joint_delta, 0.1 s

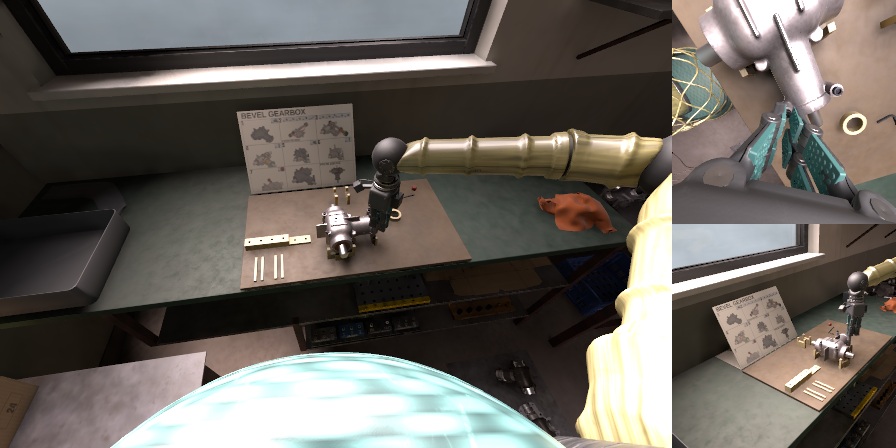R joints 97 45 72 114 89 76 13, 663 -148 124, 0 0 -100, 82 -57 0, 8. Torso joints 707. Base. Head -2 49. Camera 128 -3 733, 66 -2 -75, -3 -100 0

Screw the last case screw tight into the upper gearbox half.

R499500500500499499499515 B500500500
